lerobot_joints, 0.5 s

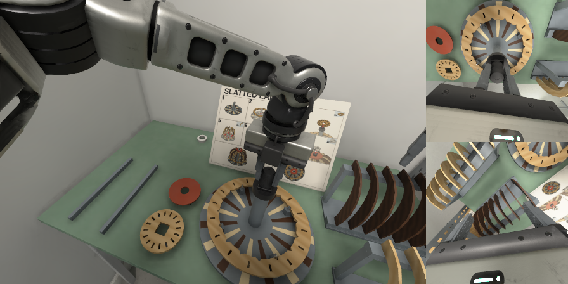R joints 137 85 -118 113 -79 105 -105, 340 -400 272, 0 0 -100, 72 70 0, 110. L joints 117 -8 -112 82 -58 71 51, 383 -105 208, 0 0 -100, -47 -88 0, 27. Torso joints 420. Base. Head 2 38. Camera 126 4 505, 78 3 -62, 4 -100 0
{"right_j1.pos": 137.1, "right_j2.pos": 84.8, "right_j3.pos": -118.2, "right_j4.pos": 113.3, "right_j5.pos": -78.9, "right_j6.pos": 105.3, "right_j7.pos": -105.1, "right_grip.pos": 100, "left_j1.pos": 117.3, "left_j2.pos": -7.8, "left_j3.pos": -112.0, "left_j4.pos": 82.2, "left_j5.pos": -58.0, "left_j6.pos": 70.8, "left_j7.pos": 51.3, "left_grip.pos": 24, "t1.pos": 419.6, "forward.pos": 0.0, "left.pos": 0.0, "turn_left.pos": 0.0, "pan.pos": 2.4, "tilt.pos": 38.3}

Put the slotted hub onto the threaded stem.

{"right_j1.pos": 137.1, "right_j2.pos": 84.8, "right_j3.pos": -118.2, "right_j4.pos": 113.3, "right_j5.pos": -78.9, "right_j6.pos": 105.3, "right_j7.pos": -105.1, "right_grip.pos": 100, "left_j1.pos": 117.5, "left_j2.pos": -7.5, "left_j3.pos": -111.9, "left_j4.pos": 82.4, "left_j5.pos": -57.9, "left_j6.pos": 70.9, "left_j7.pos": 51.3, "left_grip.pos": 45, "t1.pos": 419.6, "forward.pos": 0.0, "left.pos": 0.0, "turn_left.pos": 0.0, "pan.pos": 2.4, "tilt.pos": 38.3}
